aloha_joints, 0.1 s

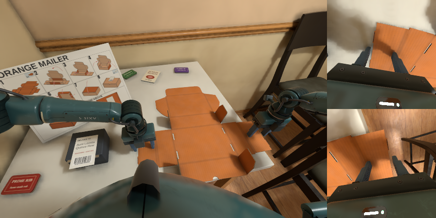R joints 89 75 -117 93 -87 61 15, 402 -444 14, 0 7 -100, 3 -100 -7, 60. L joints 79 25 -106 104 -105 69 -94, 386 44 15, 1 -7 -100, 4 -100 7, 60. Torso joints 400. Base. Head -6 47. Camera 109 -8 528, 68 -7 -73, -10 -100 0
[1.377, 0.429, -1.847, 1.823, -1.841, 1.205, -1.642, 0.55, 1.548, 1.312, -2.044, 1.625, -1.526, 1.058, 0.256, 0.54, 0.400, 0.000, 0.000, 0.000, -0.098, 0.821]

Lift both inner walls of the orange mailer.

[1.371, 0.391, -1.842, 1.794, -1.839, 1.208, -1.632, 0.55, 1.543, 1.302, -2.043, 1.653, -1.544, 1.054, 0.299, 0.54, 0.400, 0.000, 0.000, 0.000, -0.096, 0.820]
